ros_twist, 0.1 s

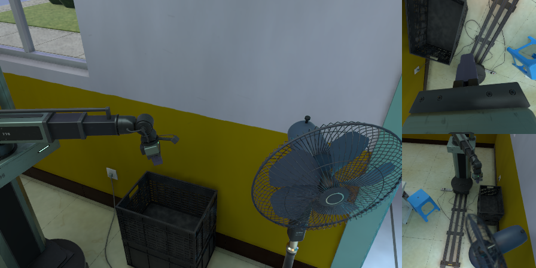R 622 286 993, 18 8 -98, 54 -84 3, 0. Base. Camera 1207 -569 1782, -35 77 -54, 91 41 0

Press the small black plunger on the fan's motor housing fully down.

twist: {linear: {x: -0.001, y: 0.242, z: 0.004}, angular: {x: 0.06, y: -0.09, z: 0.23}}
gripper: {position: 0.000}
cmd_vel: {linear: {x: 0.000, y: 0.000}, angular: {z: 0.00}}
